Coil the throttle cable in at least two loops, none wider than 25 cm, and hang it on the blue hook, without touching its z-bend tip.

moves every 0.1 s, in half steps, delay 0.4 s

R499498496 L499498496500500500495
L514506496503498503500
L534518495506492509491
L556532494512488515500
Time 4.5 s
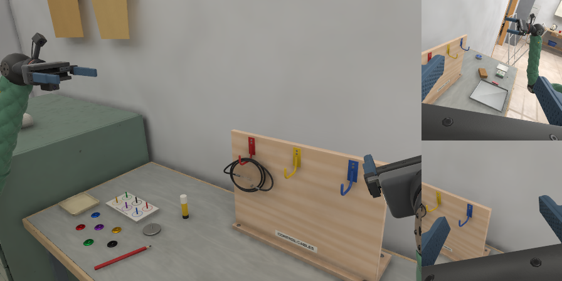C521 R567548356531507595588462474110e529657255 L415530458590507456457494410110e302634476

L575546495516484523491
L583552495519482524500
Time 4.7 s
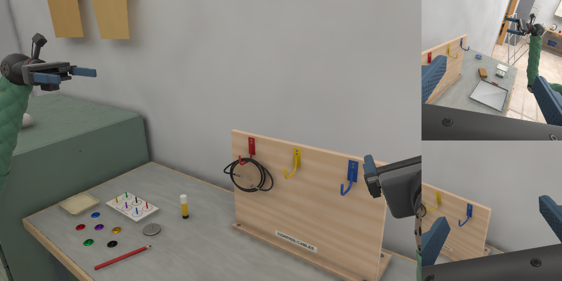C521 R567548355531507595588462474110e529657255 L415531458590507457457494410105e302634476

L581552495518482522500e503424526
R501498496 L580552498518482522490e560470532
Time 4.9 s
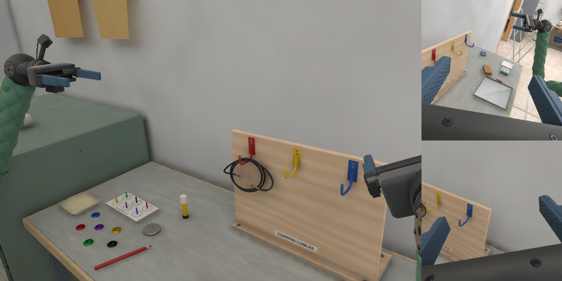C521 R567548356531507595588462474110e529657255 L422535457591515461462496408096e299628477

L586556498519480524500e610506535
L592558497519478526491e623504534
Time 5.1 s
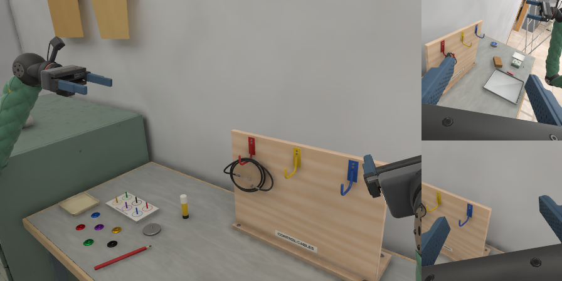C521 R567548355531507595588462474110e529657255 L432541457591526469468499405087e296618480

R500498500 L499500502500500500500
R497496497 L503506503
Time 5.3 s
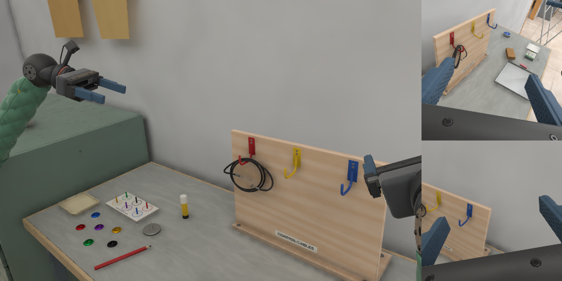C521 R567547355531507595588462474110e529657255 L440547457591535476474503404077e300613483

hold
L499498498
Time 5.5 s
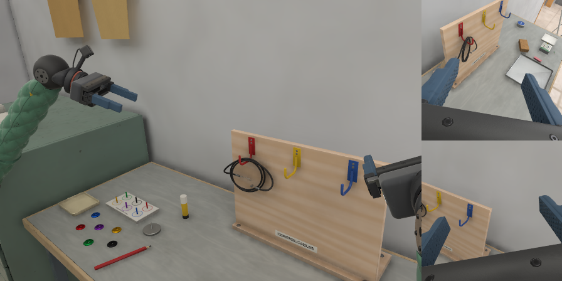C521 R567548356531507595589462474110e529657255 L444549457590539480476505403069e305614485

R496498501 L500498500
L500498500500500500496
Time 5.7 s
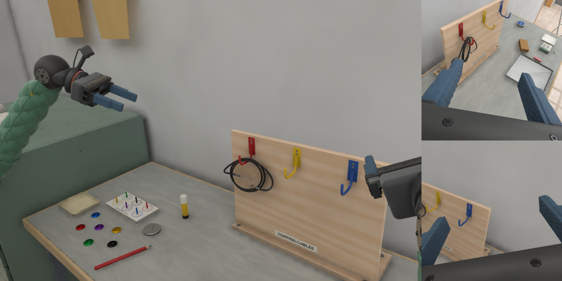C521 R567548355532507595588462473110e529657255 L444550457590539480476505403068e305614484

R499498498 L503510495499500498500
L509526487498500492490
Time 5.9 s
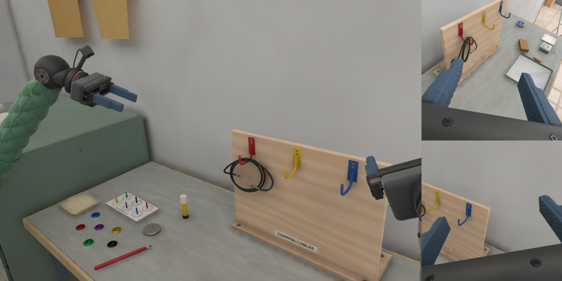C521 R567548355532507595588462473110e529657255 L444550457590539480476505403068e305614484

L514542482497500488500
L519554477496500486495
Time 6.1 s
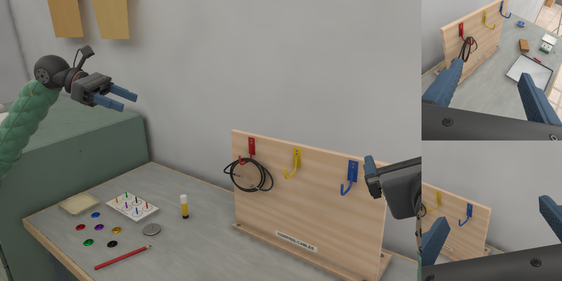C521 R567548355531507595589462474110e529657255 L444550457590539480477505403068e305614485

L521558476496500486500
L521558476496500486497
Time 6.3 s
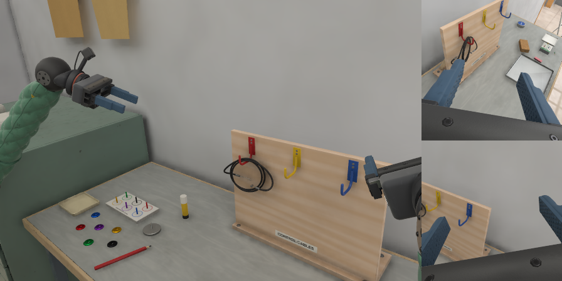C521 R567548355531507595589462474110e529657255 L446553457591537480477505403058e304617484

L518550481496500486500
L512536484497500490500
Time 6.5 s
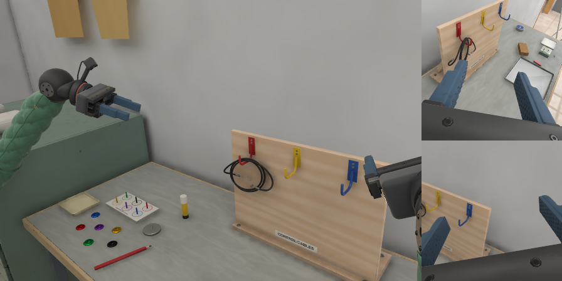C521 R567548356531507595589462474110e529657255 L447557455592533480477504403053e303619482

L508518490
L502506493499500498500
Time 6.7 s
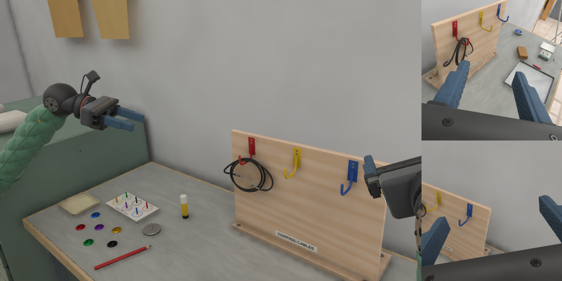C521 R567548355531507595588462474110e529657255 L450564453594528479477504403050e302626480

hold
hold
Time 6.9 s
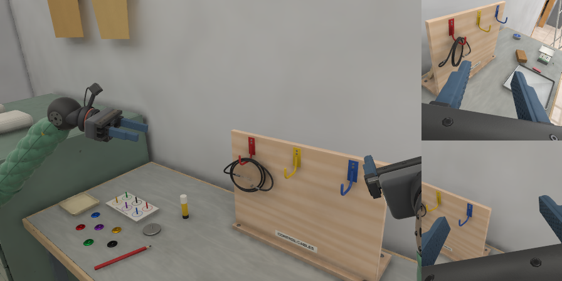C521 R567548355531507595589462474110e529657255 L451569451595523479477504403050e301633476

hold
hold
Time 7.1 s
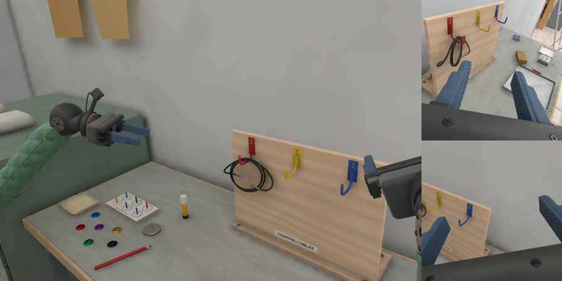C521 R567548355531507595589462474110e529657255 L452571451595523479477504403050e301636475

L499496496
L498494494
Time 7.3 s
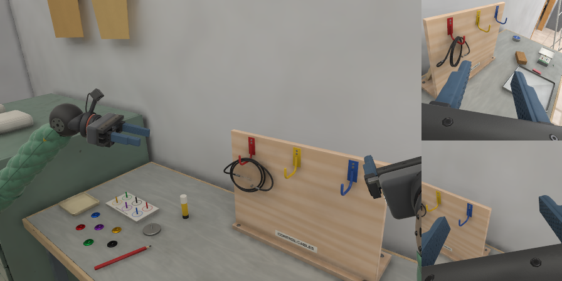C521 R567548355531507595589462474110e529657255 L452571451595522479477504403050e301636475

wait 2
L524500496502492501496e536504511
L550504495505484503490e567506520
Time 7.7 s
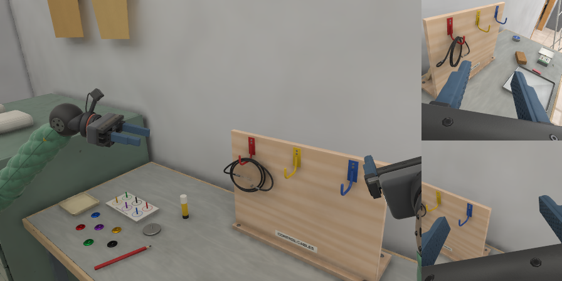C521 R567548355531507595589462474110e529657255 L452571451595522479477504403050e301636475

L573508495508478508500e598504526
L584512497512474513500e619500529
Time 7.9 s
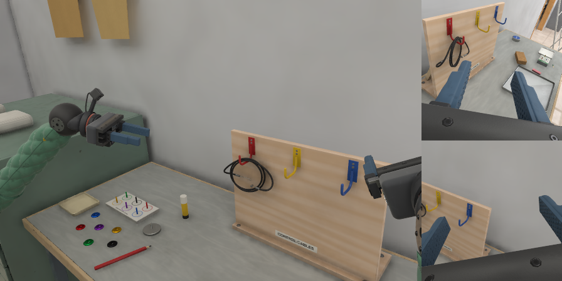C521 R567548355531507595589462474110e529657255 L452571450595522479477504403050e302636475

L581514502514474521500
L571516504515478527497
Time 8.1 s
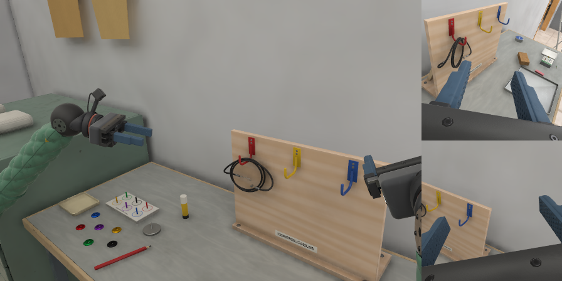C521 R567548355531507595588461474110e529657255 L456571450596523483481505402043e304636476

L558514508516482529500
L550514508514484531500
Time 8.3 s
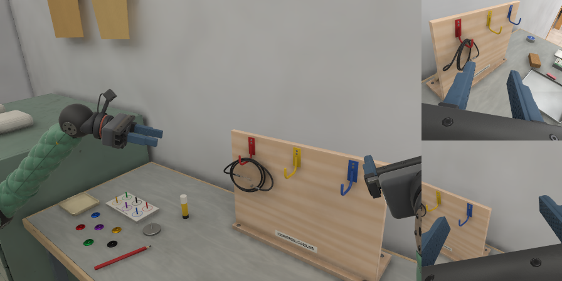C521 R567548356531507595589462474110e529657255 L464573450596527492489508401040e313636478

R498496499 L542512510515486533500
L538510513515488533497
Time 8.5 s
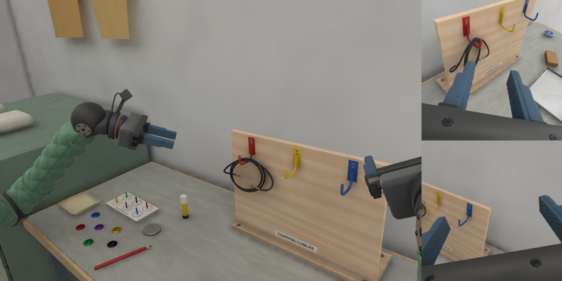C521 R567548356531507595589462474110e529657255 L475575451593538504499514401037e332633483

L539512515513488534500
L541516514513488534500
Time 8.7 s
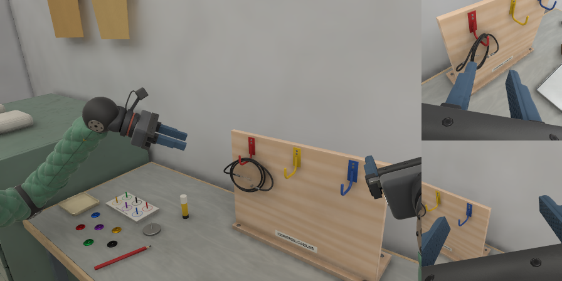C521 R567548355531507595589462474110e529657255 L479577452589545510502518402037e338631485

L548526518513488534500
R497496497 L554536523512488532500
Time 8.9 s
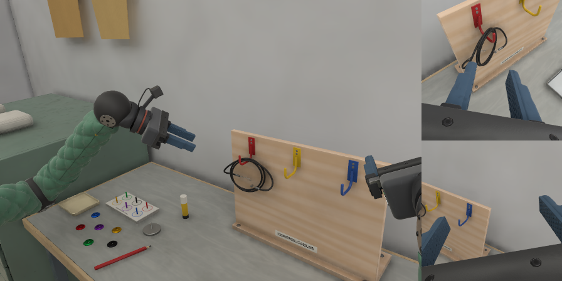C521 R567548355531507595589462474110e529657255 L484579453582555517504524403034e348626487

L554546525510490524500
L548550527508494514500
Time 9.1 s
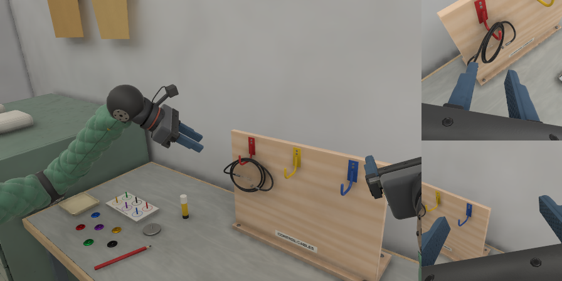C521 R567548355531507595588462474110e529657255 L490581455571566525505530405034e361619488

L535544524504498507500
R494496502 L523532517
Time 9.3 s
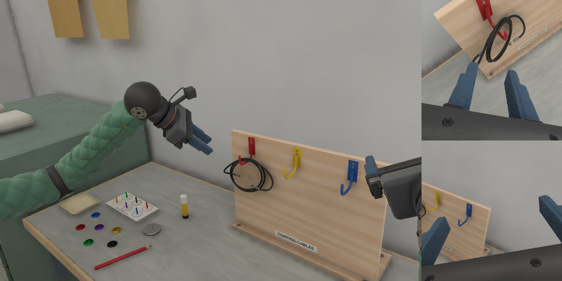C521 R567548355531507595589462474110e529657255 L496585458561573531505535407034e370615488

L508516508
L501502502
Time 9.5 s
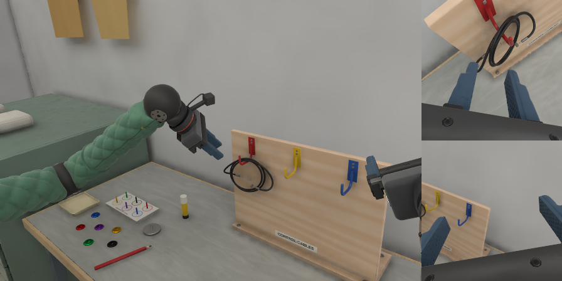C521 R568548355531507595589462474110e529657255 L501590460557575534505538408034e373615487

hold
hold
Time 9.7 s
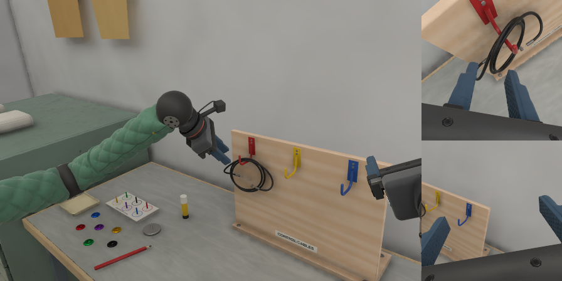C521 R567548355531507595589462474110e529657255 L505594463555576535505539408034e375616486

hold
hold
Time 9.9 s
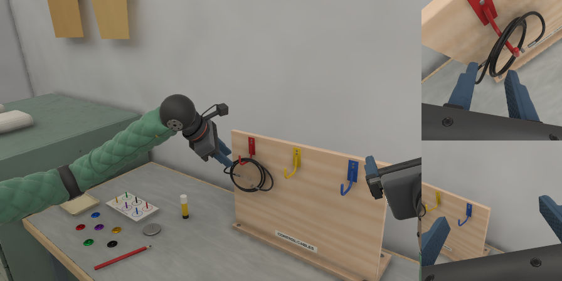C521 R567548355531507595589462474110e529657255 L506596463555576535505539408034e375617486

R496496499
L493496504
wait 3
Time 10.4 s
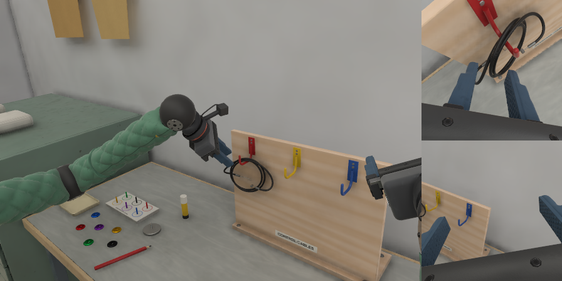C521 R567548355531507595589462474110e529657255 L506596463555576535505539408034e375617486

L505510505
L515520511
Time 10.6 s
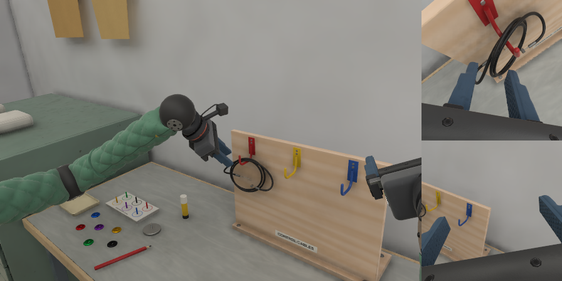C521 R567548355531507595589462474110e529657255 L505596464555576535505539408034e375617486

L518526514
L518526514
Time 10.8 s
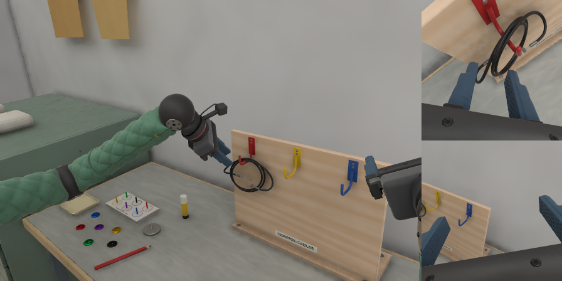C521 R567548355531507595589462474110e529657255 L505596464555576535505539408034e375617486

L516524512
L513518509
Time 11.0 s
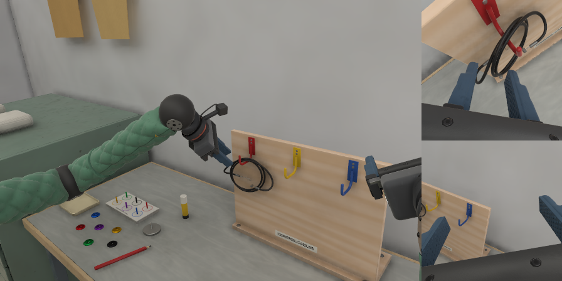C521 R567548355531507595589462474110e529657255 L506597464555576535505539408034e375617486

L505508503
hold
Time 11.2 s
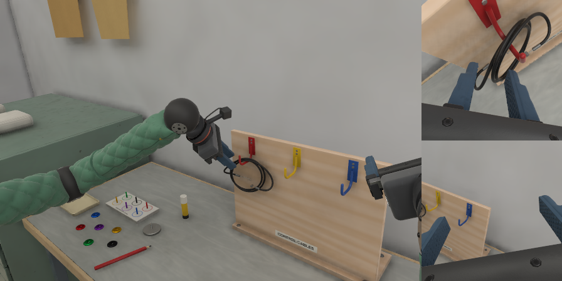C521 R567548355531507595589462474110e529657255 L508600466555576535505539408034e375618486

hold
L498496501500498500466
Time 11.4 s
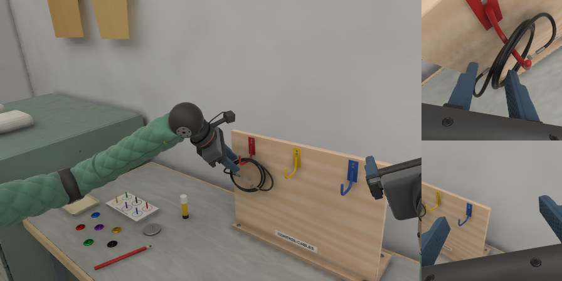C521 R567548355531507595589462474110e529657255 L511603467555576535505539408034e375620485

L498498501
L498498501500500500500
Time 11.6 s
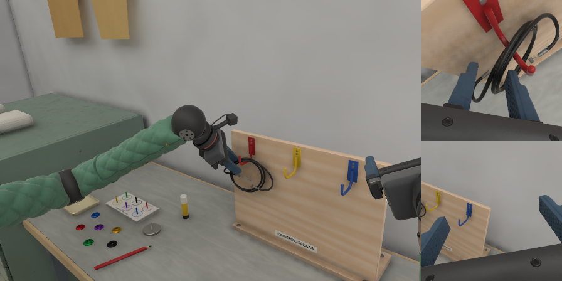C521 R567548355531507595589462474110e529657255 L512604468555576535505539408034e376620485

hold
hold
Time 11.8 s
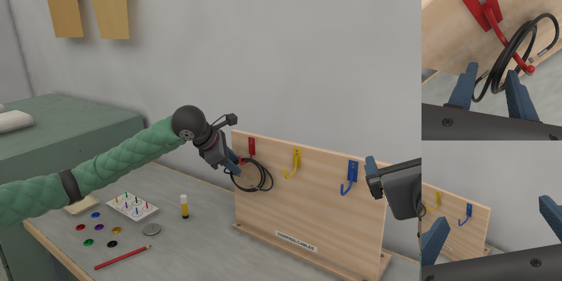C521 R567548355531507595589462474110e529657255 L512604468555576535505539408034e376620485

hold
L495476497
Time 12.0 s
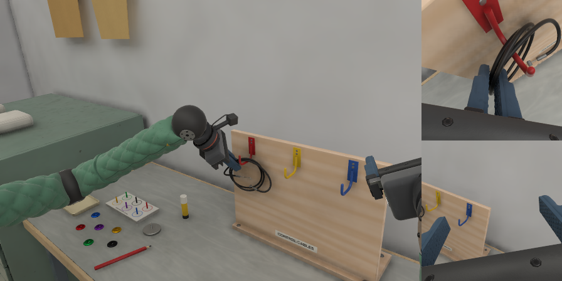C521 R567548355531507595589462474110e529657255 L512605468555576536506539408008e376620485

L492456494
L484448486
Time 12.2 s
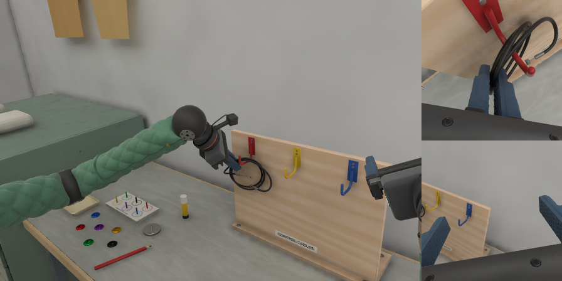C521 R567548355531507595589462474110e529657255 L512604468555576535505539408008e376620485

L475454476
L460468459
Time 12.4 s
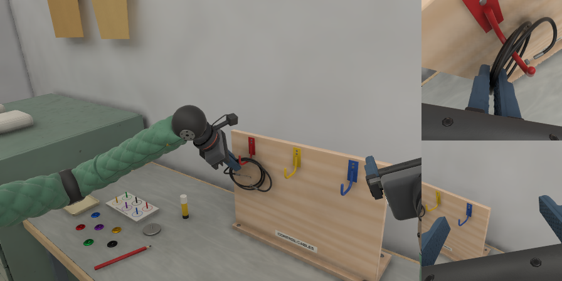C521 R567548355531507595589462474110e529657255 L512604468555576535505539408008e376620485

L448486443
L449494433e499516496
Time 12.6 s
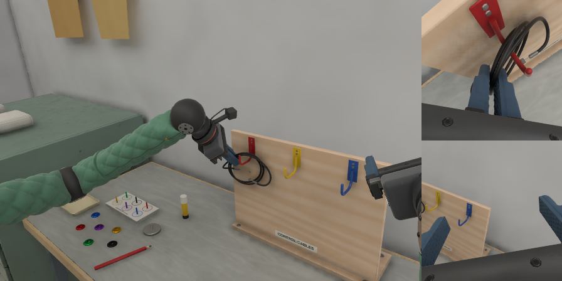C521 R567548355531507595589462474110e529657255 L511599467555576535505539408008e377618485

L465496429498502501500e511508495
L501496423498504501500e531478498
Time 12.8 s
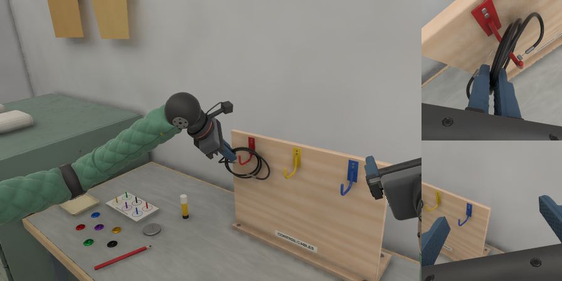C521 R567548355531507595589462474110e529657255 L508594464555576536505539408008e377616486

L533496419499506502500e560472491
L555496419499508502500e581486479
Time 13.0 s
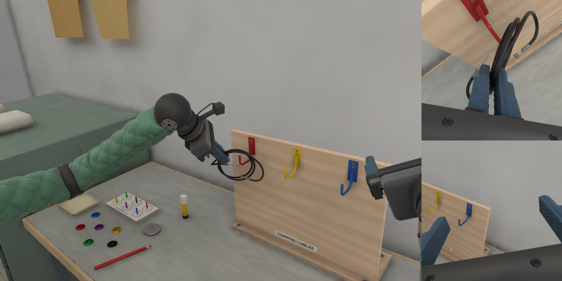C521 R567548355531507595589462474110e529657255 L501594455555576536505539408008e376617486

R499498498 L567498425498508501500
L572496427498508501500
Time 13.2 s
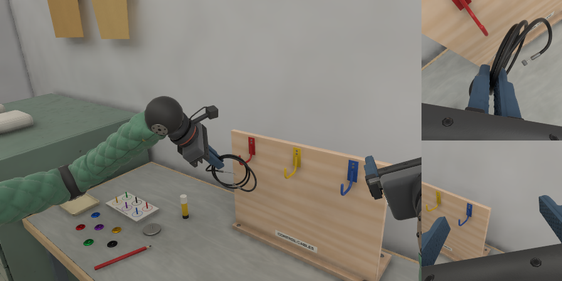C521 R567548355531507595589462474110e529657255 L501594447555576534504539408008e378614486

L569496430498508501500e577478472
L571494430498508501500e574458474
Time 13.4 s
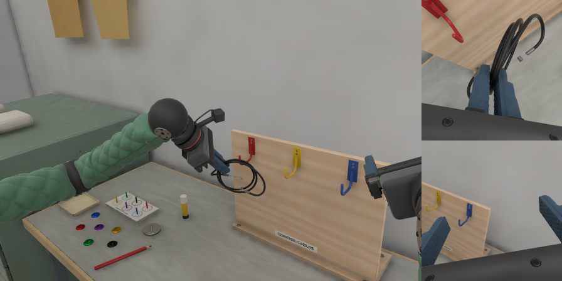C521 R567548355531507595589462474110e529657255 L505594440555577533502538408008e383613485

R494496502 L567494431498508501500e572472469
R494496502 L569496430496508501500
